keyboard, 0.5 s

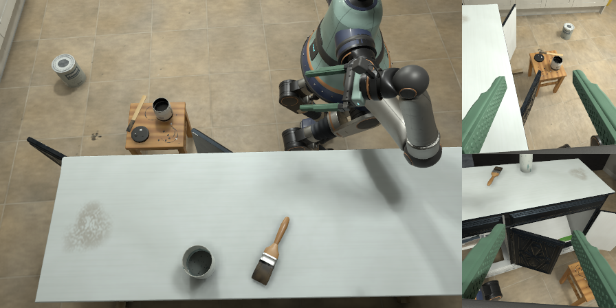R 127 704 914, -35 46 -81, -92 -2 39, 80. L 175 702 469, -79 55 28, 20 -21 96, 80. Camera 1892, -2 92 39, 100 3 0

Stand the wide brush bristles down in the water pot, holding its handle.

L> d1 f19 s15 k4 e2
